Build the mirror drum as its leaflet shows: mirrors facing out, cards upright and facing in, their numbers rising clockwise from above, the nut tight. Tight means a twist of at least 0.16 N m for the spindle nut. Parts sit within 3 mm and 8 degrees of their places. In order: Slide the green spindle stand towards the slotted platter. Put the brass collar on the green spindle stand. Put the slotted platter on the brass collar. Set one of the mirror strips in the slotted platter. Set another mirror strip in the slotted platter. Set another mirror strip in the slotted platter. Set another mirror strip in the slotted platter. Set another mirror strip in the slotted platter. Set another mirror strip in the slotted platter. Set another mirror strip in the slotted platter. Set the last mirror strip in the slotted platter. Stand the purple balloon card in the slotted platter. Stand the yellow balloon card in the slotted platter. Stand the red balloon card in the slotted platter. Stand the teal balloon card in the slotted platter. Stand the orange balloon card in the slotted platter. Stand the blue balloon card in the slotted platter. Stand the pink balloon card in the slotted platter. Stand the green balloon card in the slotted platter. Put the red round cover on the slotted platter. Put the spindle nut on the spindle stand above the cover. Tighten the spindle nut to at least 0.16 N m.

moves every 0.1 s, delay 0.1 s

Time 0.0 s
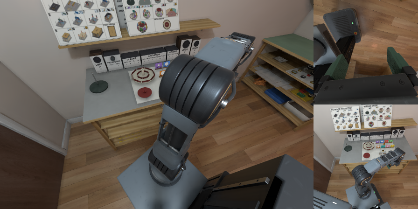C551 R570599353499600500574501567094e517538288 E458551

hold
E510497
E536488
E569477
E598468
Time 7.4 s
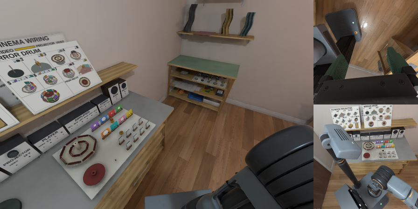C539 R629603286499600500600501510094e548542265 E494539

B538503578
B538503581
B539503581
B540503581
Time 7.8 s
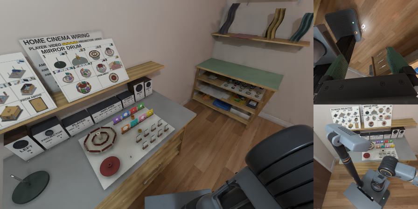C539 R629603286499600500600501510094e547542268 E494539

B540503582
B539503580
B538503578
B536503575
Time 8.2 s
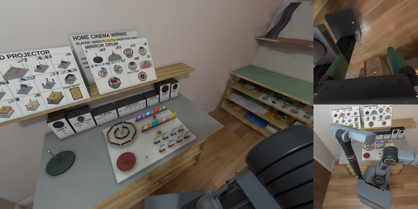C539 R629603286499600500600501510094e547542268 E494539

B534503569
B532502564
B528502556
B525502551
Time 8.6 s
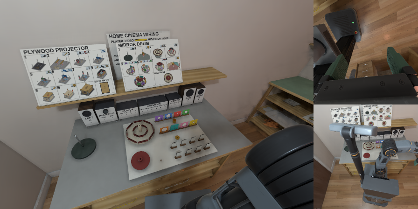C539 R629603286499600500600501510094e547542267 E494539

B521502544
B518501535
B513501526
R500500499 B509501518
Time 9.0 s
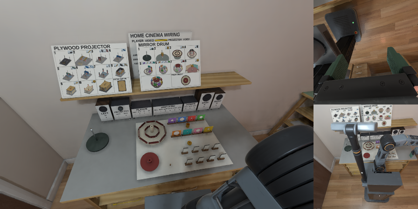C539 R629603286499600500600501510094e548542265 E494539

B504501511
R501500499
hold
hold
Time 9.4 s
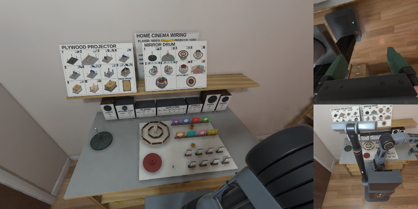C539 R629603286499600500600501510094e548542266 E494539

hold
hold
R499500501500500500460 B500500500
R494501506500499500460
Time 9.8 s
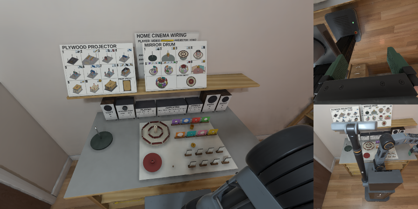C539 R629603286499600500600501510094e548542265 E494539

R487503512501498501460
R477505522501497501460
R468506530502496502460
R460507536502494502467
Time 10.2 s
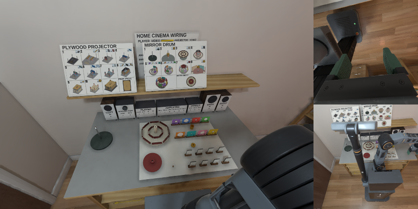C539 R622605293498600501599501513068e542542265 E494539

R456509539502494503500
R454509540503494503500
R453509539503494503500
R451509537503494503500
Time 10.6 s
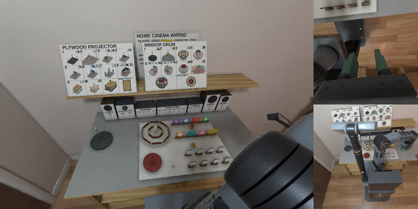C539 R603609310495600504597504522040e536542261 E494539

R450509537504494503500
R450509535504493503500
R449509534503493503500
R448509533503494503500
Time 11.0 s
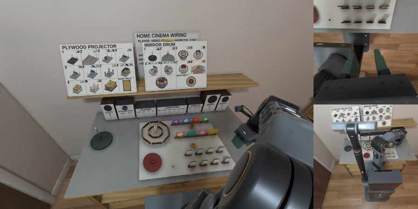C539 R584612323491599507595506530040e534542258 E494539

R447509532504494503500
R446509529504494503500
R445509528503494503500
R444509528503494502500
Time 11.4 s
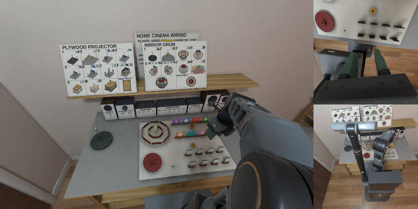C539 R559617338487599511591508540040e537542257 E494539

R445509526503495502500
R444509524504495503500
R442509523504494503500
R441509522503494503500
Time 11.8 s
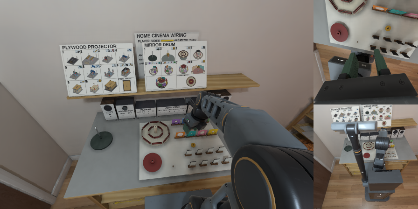C539 R535621349484598514588508547040e539541264 E494539

R442509520503495502500
R441509519504495502500
R441508517504495502500
R440509515503494503500
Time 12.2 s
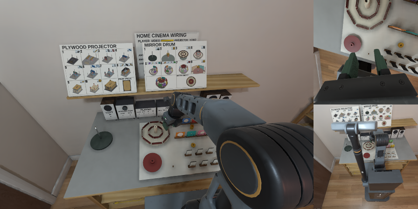C539 R513624356481597516584507554040e537542271 E494539

R439509514503494503500
R440509513503495502500
R440509512503496502500
R439509511503495502500
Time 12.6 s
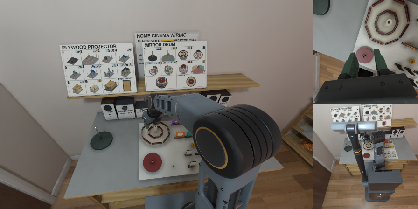C539 R488628362478596518579507560040e531544282 E494539

R439509510504495502500
R439508510504495502500
R439508510503495502500
R439509510503495501500
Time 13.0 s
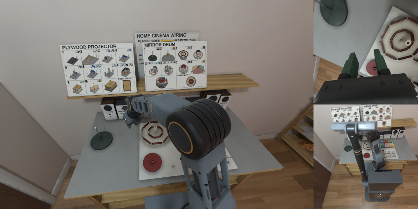C539 R462632366474594521575505566040e519549292 E494539

R438510510504496501500
R438509510504496502500
R439509510503495502500
R439509511503495502500
